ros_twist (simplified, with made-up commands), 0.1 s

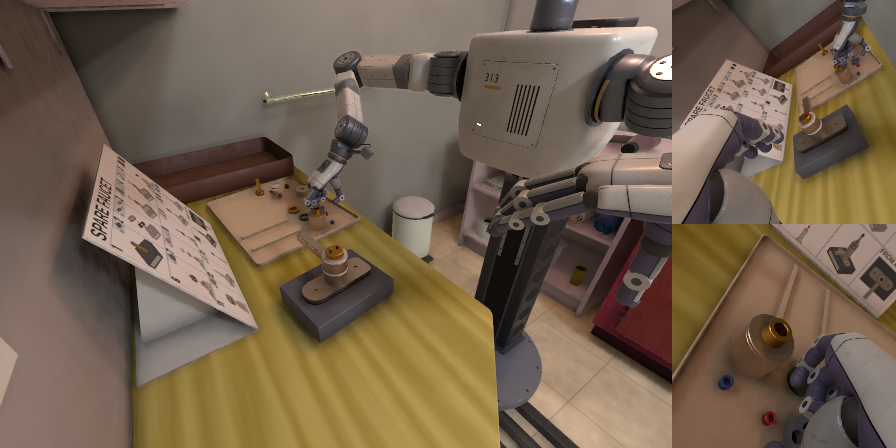R 436 -287 878, 1 0 -100, 100 -1 1, 31, tips 16 15 108, 16 79 108, 6 44 74, -10 40 66, -22 39 60. L 480 310 1118, 8 -30 -95, -24 92 -31, 96, tips 15 12 123, 21 -106 124, 4 -106 125, -13 -107 122, -28 -104 102. Base. Camera 781 407 1314, -40 -74 -54, -86 51 -6

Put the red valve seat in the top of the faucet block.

right_twist: {linear: {x: 0.001, y: 0.006, z: -0.013}, angular: {x: 0.00, y: 0.00, z: 0.00}}
right_gripper: {position: 0.020}
right_thumb: {thumb_x: 0.024, thumb_y: 0.106, thumb_z: -0.021}
right_index: {index_x: 0.022, index_y: -0.119, index_z: -0.010}
right_middle: {middle_x: 0.000, middle_y: 0.000, middle_z: 0.000}
right_ring: {ring_x: 0.000, ring_y: 0.000, ring_z: 0.000}
right_little: {little_x: 0.000, little_y: 0.000, little_z: 0.000}
left_twist: {linear: {x: 0.000, y: 0.000, z: 0.000}, angular: {x: 0.00, y: 0.00, z: 0.00}}
left_gripper: {position: 0.096}
left_thumb: {thumb_x: 0.000, thumb_y: 0.000, thumb_z: 0.000}
left_index: {index_x: 0.000, index_y: 0.000, index_z: 0.000}
left_middle: {middle_x: 0.000, middle_y: 0.000, middle_z: 0.000}
left_ring: {ring_x: 0.000, ring_y: 0.000, ring_z: 0.000}
left_little: {little_x: 0.000, little_y: 0.000, little_z: 0.000}
cmd_vel: {linear: {x: 0.000, y: 0.000}, angular: {z: 0.00}}
